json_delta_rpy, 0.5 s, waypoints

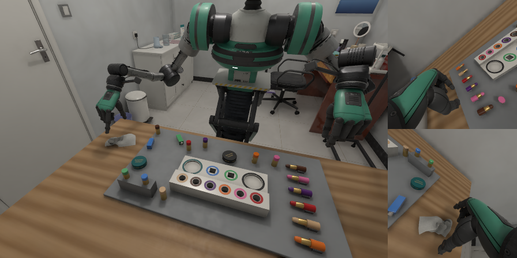R 450 -459 877, 2 0 -100, 100 1 2, 70, tips 15 -12 123, 16 104 124, 6 43 76, -10 39 71, -21 38 65. L 440 285 977, -1 0 -100, -100 -1 1, 15, tips 15 -26 124, 15 -68 126, 6 -44 75, -10 -40 66, -22 -39 60. Base. Camera 928 51 1292, -77 -26 -59, -32 95 0

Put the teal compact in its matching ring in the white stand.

{"right": {"position": {"x": 2.1, "y": 4.6, "z": 7.6}, "grip": 0.57, "thumb": {"thumb_x": 0.0, "thumb_y": 11.0, "thumb_z": 1.7}, "index": {"index_x": -0.3, "index_y": -10.2, "index_z": 1.3}, "middle": {"middle_x": 0.1, "middle_y": 0.0, "middle_z": -1.1}, "ring": {"ring_x": 0.0, "ring_y": 1.0, "ring_z": -5.0}, "little": {"little_x": 1.0, "little_y": 1.0, "little_z": -5.0}}, "left": {"thumb": {"thumb_x": 0.4, "thumb_y": -0.4, "thumb_z": 0.0}, "index": {"index_x": 0.5, "index_y": 0.1, "index_z": -0.6}, "middle": {"middle_x": -0.1, "middle_y": 0.1, "middle_z": 0.3}, "ring": {"ring_x": 0.0, "ring_y": -0.5, "ring_z": -0.1}, "little": {"little_x": 0.3, "little_y": -0.7, "little_z": -0.2}}, "base": {"forward": 0.0, "left": 0.1, "turn_left": 0.0}}
